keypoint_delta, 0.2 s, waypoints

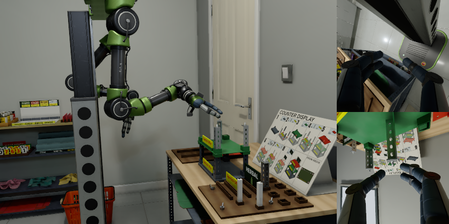R 223 210 1342, 82 53 -23, 26 1 97, 30, tips 0 -24 146, 12 23 147, -12 23 147. L -268 350 1663, -8 74 -67, -38 59 71, 40, tips 0 29 146, 12 -28 146, -12 -28 147. Base. Camera 474, 0 14 99, 100 3 0

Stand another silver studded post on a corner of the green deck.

R502527503495505499496503490t500502500i500498500m500498500 L500500501500500500500500500t500501500i500500500m500500500 B500499500
